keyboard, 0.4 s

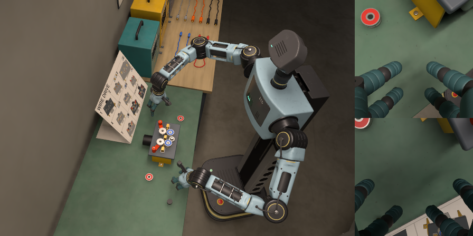R -34 1249 954, -4 100 3, -70 0 -72, 92, tips 19 -54 132, 19 54 131, -19 23 131, -19 -23 131. L 89 1274 550, -33 87 36, 73 -1 69, 28, tips 19 22 131, 19 -22 130, -19 -21 131, -19 22 131. Base. Camera 1349, 5 82 58, 100 -6 0

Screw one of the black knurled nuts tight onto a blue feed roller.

R> a14 f9 w66 k1 q15 l1 L> a19 f9 s38 k7 q11 l9 z2
